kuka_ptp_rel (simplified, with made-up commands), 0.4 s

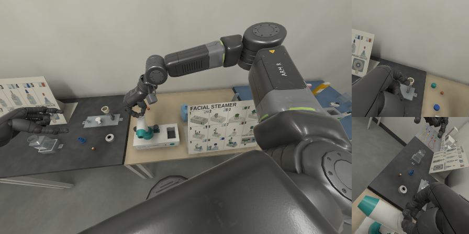R joints 100 33 -105 108 95 -42 1, 408 1 278, -1 -1 -100, 28 96 -1, 8, tips 16 35 123, 23 55 125, 5 63 125, -10 43 56, -22 41 51. L joints 9 84 -4 134 71 -44 82, 404 238 369, 18 -69 -70, -97 -25 0, 54, tips 16 0 125, 15 -93 126, 6 -44 74, -10 -40 66, -22 -39 59. Torso joints 369. Base. Head -23 54. Camera 59 -26 691, 53 -23 -81, -39 -92 0

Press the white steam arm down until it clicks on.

R: PTP_REL {A1 0.09, A2 0.05, A3 0.09, A4 0.03, A5 -0.22, A6 0.07, A7 0.04}
R: GRIP(45.5)
R: SET_thumb({thumb_x -2.0, thumb_y -32.9, thumb_z 8.1})
R: SET_index({index_x 2.2, index_y 27.5, index_z 3.8})
R: SET_middle({middle_x 0.9, middle_y 21.5, middle_z 4.5})
R: SET_ring({ring_x 0.1, ring_y -2.5, ring_z 7.4})
R: SET_little({little_x 0.3, little_y -2.2, little_z 7.7})
L: PTP_REL {A1 -0.34, A2 0.22, A3 0.20, A4 -0.05, A5 0.09, A6 0.29, A7 -0.01}
L: GRIP(54.2)
